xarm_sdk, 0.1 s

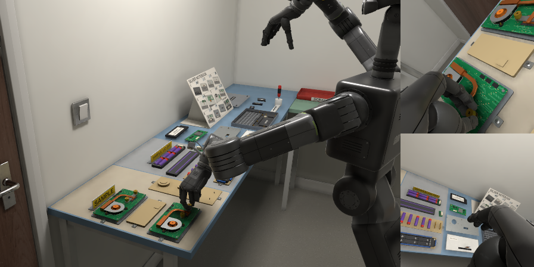R 370 7 551, 0 0 -100, 100 0 0, 96, tips 15 -12 123, 21 106 124, 4 106 125, -13 107 122, -28 104 102. L 394 411 35, 0 -1 -100, 2 -100 1, 5, tips 15 -37 125, 24 -57 126, 6 -57 124, -9 -40 59, -21 -40 53. Base. Camera -378 1147 725, 65 -66 -37, -70 -71 3
right.set_servo_cartesian([370.3, 6.7, 551.1, -179.9, 0.0, 90.1])
right.set_gripper_position(850)
right.move_thumb(14.9, -12.0, 123.1)
right.move_index(21.1, 105.6, 124.2)
right.move_middle(3.9, 106.3, 125.3)
right.move_ring(-12.6, 106.7, 121.6)
right.move_little(-28.2, 104.3, 102.2)
left.set_servo_cartesian([393.6, 410.7, 35.4, 179.7, -0.3, 0.9])
left.set_gripper_position(47)
left.move_thumb(15.4, -36.7, 124.9)
left.move_index(23.8, -57.2, 125.9)
left.move_middle(6.2, -56.8, 124.3)
left.move_ring(-9.5, -39.7, 58.7)
left.move_little(-21.1, -39.6, 53.1)
base.move(0.0, 0.0, 0.0)

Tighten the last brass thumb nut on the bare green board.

right.set_servo_cartesian([370.7, 7.3, 551.0, -179.9, 0.1, 90.1])
left.set_servo_cartesian([392.8, 412.6, 34.9, 179.8, -0.8, -31.2])
left.set_gripper_position(0)
left.move_thumb(15.5, -51.5, 119.9)
left.move_index(22.2, -49.8, 123.4)
left.move_middle(6.1, -53.0, 122.4)
left.move_ring(-9.5, -40.3, 57.4)
left.move_little(-20.8, -40.1, 52.3)
base.move(-0.1, 0.1, 0.0)
